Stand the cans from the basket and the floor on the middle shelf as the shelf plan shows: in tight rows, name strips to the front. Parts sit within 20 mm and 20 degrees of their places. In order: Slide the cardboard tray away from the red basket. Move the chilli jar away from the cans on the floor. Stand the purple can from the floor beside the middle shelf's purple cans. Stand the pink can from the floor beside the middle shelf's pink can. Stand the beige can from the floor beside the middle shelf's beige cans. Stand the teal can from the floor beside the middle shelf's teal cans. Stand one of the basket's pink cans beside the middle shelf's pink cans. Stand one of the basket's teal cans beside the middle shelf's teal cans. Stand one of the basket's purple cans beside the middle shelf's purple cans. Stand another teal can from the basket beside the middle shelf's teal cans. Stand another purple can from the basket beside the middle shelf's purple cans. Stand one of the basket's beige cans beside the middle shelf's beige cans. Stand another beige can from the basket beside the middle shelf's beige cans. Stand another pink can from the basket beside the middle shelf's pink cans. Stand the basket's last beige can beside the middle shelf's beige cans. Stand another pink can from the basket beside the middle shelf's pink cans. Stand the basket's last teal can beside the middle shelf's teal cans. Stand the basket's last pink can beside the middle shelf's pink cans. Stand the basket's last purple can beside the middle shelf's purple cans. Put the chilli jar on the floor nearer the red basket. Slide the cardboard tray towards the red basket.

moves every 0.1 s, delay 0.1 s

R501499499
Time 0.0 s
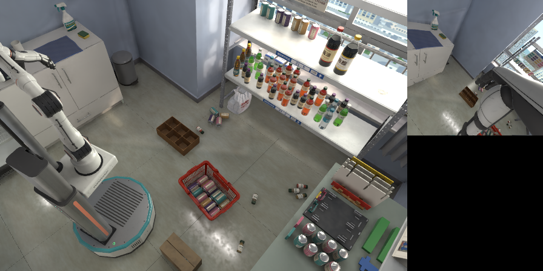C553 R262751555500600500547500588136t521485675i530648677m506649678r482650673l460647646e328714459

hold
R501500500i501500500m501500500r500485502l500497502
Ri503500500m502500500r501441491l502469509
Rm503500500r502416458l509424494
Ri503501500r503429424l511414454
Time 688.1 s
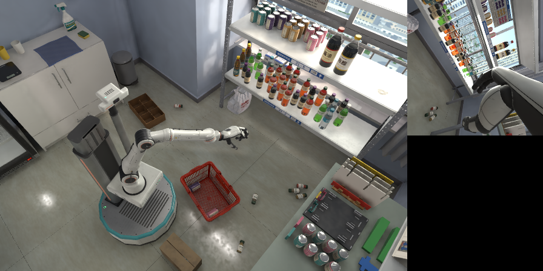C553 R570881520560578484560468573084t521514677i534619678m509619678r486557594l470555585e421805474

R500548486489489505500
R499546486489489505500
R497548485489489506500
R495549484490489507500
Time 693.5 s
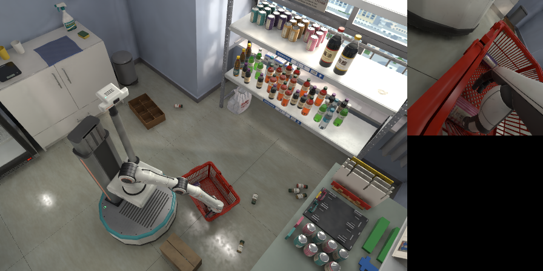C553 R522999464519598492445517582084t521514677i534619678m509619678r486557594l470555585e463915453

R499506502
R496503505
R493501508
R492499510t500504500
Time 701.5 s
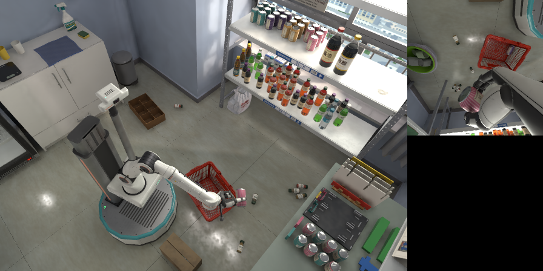C553 R565896419594519528475595519059t521526676i534605678m509606678r486561580l469559572e426810440

R497452478489495487500
R495453479489495488500
R494453480489495488500
R493453480489495488500t503531494m499482495
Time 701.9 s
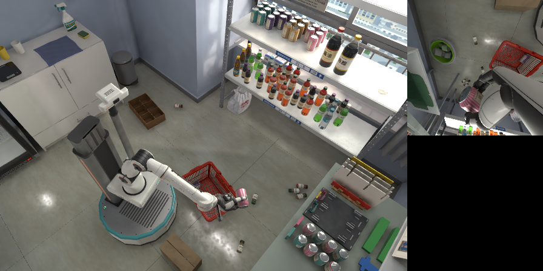C553 R563875410594507534493600501059t521526676i534605678m509607678r486561580l469559572e418805441

R491454481488495489500
R489454482487496489500
R488454484487496489500
R487455484487496490500
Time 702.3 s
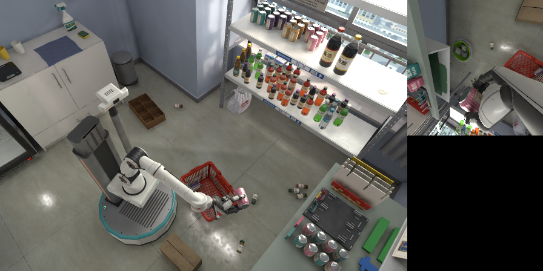C553 R559855403591499541509598481059t521526677i534605678m509606678r486561580l469559572e410802442

R486455485487496490500
R484456486486497490500
R483457487486497490500
R482458488486497491500
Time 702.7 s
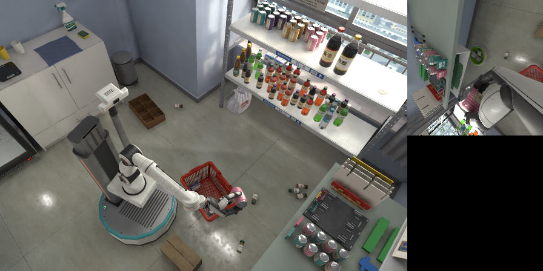C553 R552836397588496547525589461059t521526677i534605678m509606678r486561580l469559572e403799445

R482459490486497492500
R480459491485498492500
R480460492485498492500
R479460492485498492500
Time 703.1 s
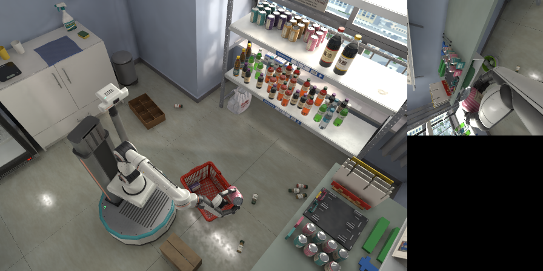C553 R543819393586497551536574443059t521526677i534605678m509606678r486561580l469559572e396796449

R479462494485498492500
R477463495485498492500t504531493
R477464497485499493500
R477464498484499494500
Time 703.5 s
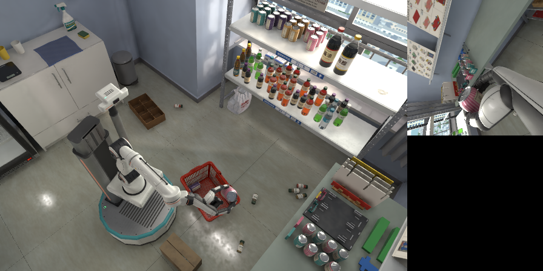C553 R534803391584501554545554429059t521526676i534605678m509606678r486561580l469559572e389795453

R476464499484499494500
R476466499484499494500
R476468501484499494500
R475469503484500494500
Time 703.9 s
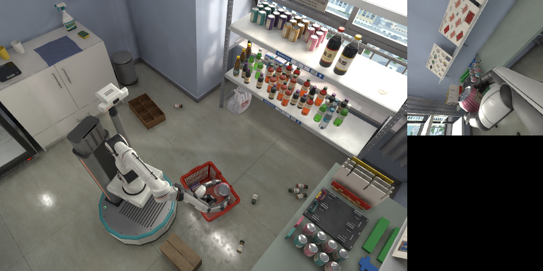C553 R523789390584508554549531419059t521526676i534605678m509606678r486561580l469559572e383794459

R475469504485500495500
R476470504485500496500
R477473505485500496500
R482480505489501496500
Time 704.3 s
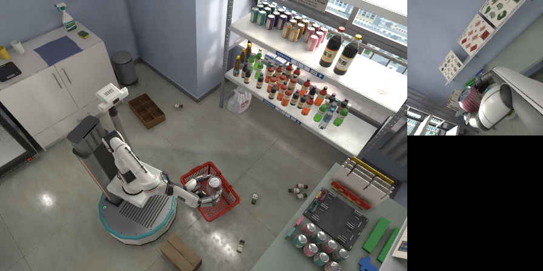C553 R513777392585516551550507414059t521526677i534605678m509606678r486561580l469559572e378794465

R488486504492501497500
R494493502496500499500
hold
hold
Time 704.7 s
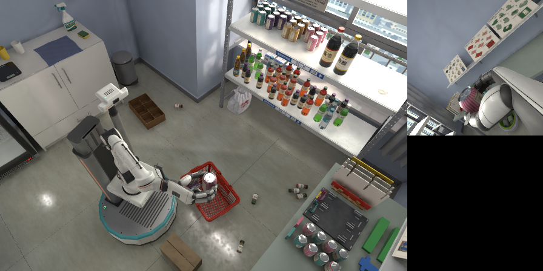C553 R510774393585518549550500413059t522526677i534605678m509606678r486561580l469559572e376794468

hold
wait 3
R498499501
hold
hold
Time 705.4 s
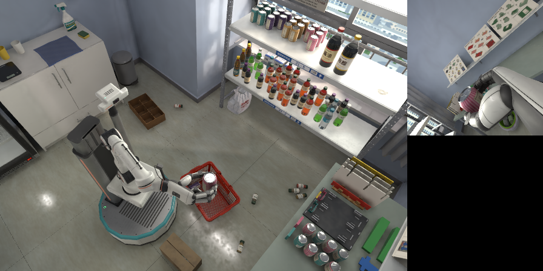C553 R510774393585517549550500413059t522526677i534605678m509606678r486561580l469559572e375794468

hold
B499501500
B494504501
B483511502
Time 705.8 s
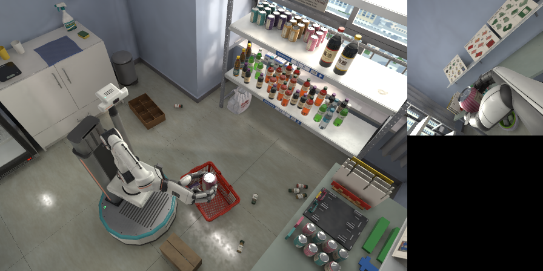C553 R510774394585517549550500413059t522526677i534605678m509606678r486561580l469559572e375794469

B472520503
B462526505
B455531506
B452533506
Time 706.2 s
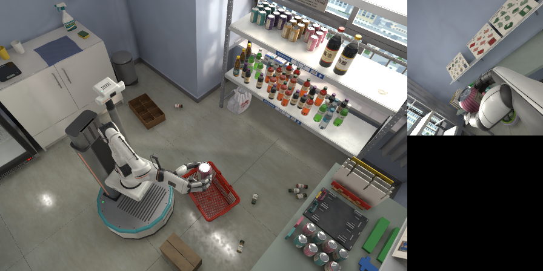C553 R501774413585517551551500414059t522526677i534605678m509606678r486561580l469559572e366794486

B451534506
B454532506
B459528505
B467522504
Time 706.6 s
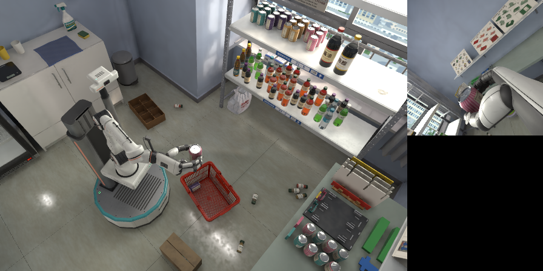C553 R490774437584517552553500415059t522526677i534605678m509606678r486561580l469559572e354794507

B479515503
B490508502
B497506501
B499512501
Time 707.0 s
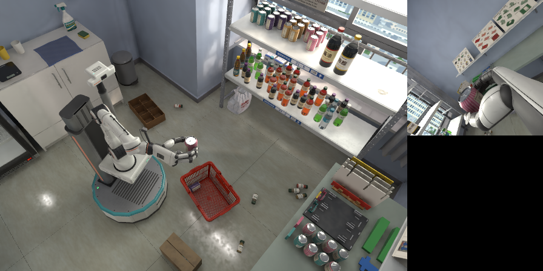C553 R488774444584517552553500415059t522526677i534605678m509606678r486561580l469559572e351794514

B498524502
B497535504
R500498503 B496544505
B495551506
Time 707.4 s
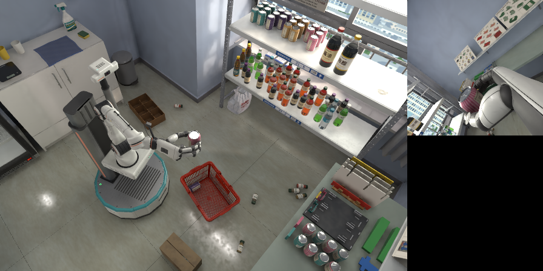C553 R493774459583517553554500416059t522526677i534605678m509606678r486561580l469559572e356794527

B494557506
B493563507
B493565507
B493565507
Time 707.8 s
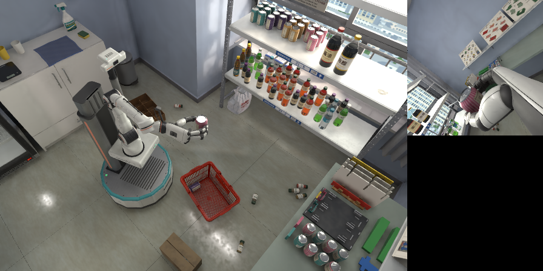C553 R503774488582517555556500417059t522526677i534605678m509606678r486561580l469559572e364794553

B493565507
B494562507
B494556507
B495549506
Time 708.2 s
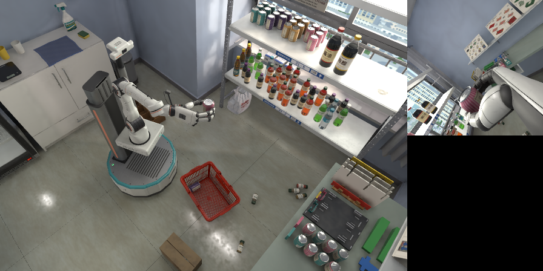C553 R512774517581517557557500418059t522526677i534605678m509606678r486561580l469559572e372794579

B496541504
B497532503
B498521503
B499510502
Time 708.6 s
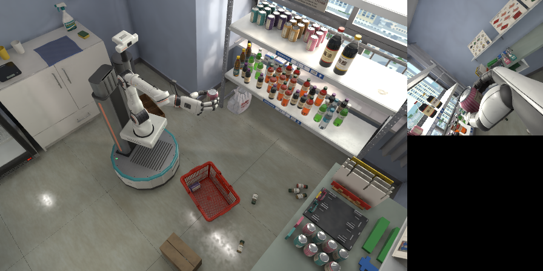C553 R517774533580517557558500419059t522526677i534605678m509606678r486561580l469559572e376794593

B501504500
B504505500
B507511501
B510517502
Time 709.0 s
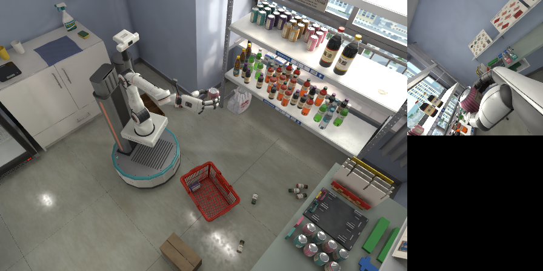C553 R519774535580517558559500419059t522526677i534605678m509606678r486561580l469559572e378794595

B514522503
B517528503
B520533503
B523537504
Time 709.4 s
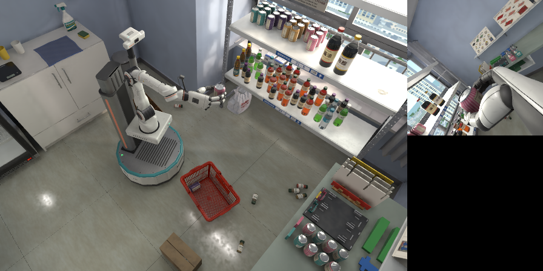C553 R531774545579517558559500420059t522526677i534605678m509606678r486561580l469559572e389794604

B526541505
B528544505
B530548505
B532552506
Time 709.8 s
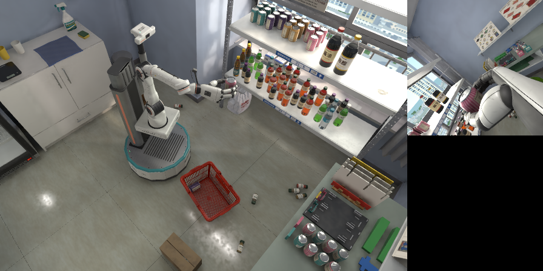C553 R550774561578517560561500420059t522526677i534605678m509606678r486561580l469559572e408794618

B534555507
B535556507
B536558506
B538561506
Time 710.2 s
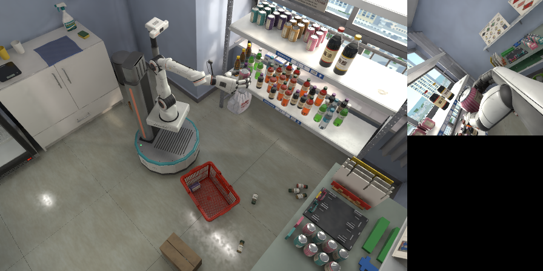C553 R574774582577517561562500422059t522526677i534605678m509606678r486561580l469559572e430794636

B538562507
B538562507
B537560507
B537560507
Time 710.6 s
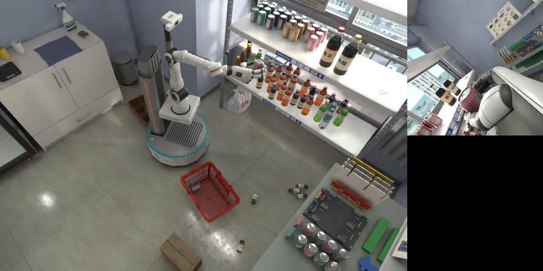C553 R600774606576517563564500423059t522526677i534605678m509606678r486561580l469559572e455794657

B537559507
B536557506
B534555506
B533553506
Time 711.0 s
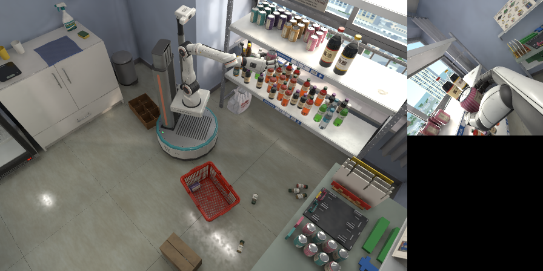C553 R624774629575517564565500424059t522526677i534605678m509606678r486561580l469559572e478794677

B531550506
B529547505
B527544505
B524539505
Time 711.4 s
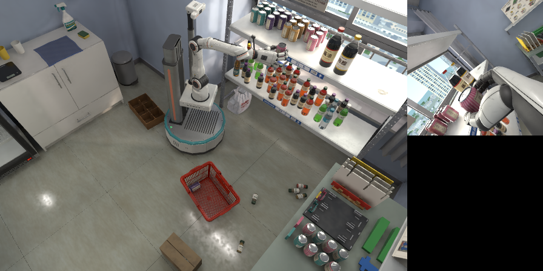C553 R643774648573517566567500425059t522526677i534605678m509606678r486561580l469559572e496794694

B522535504
B519530503
B515524503
B512519502
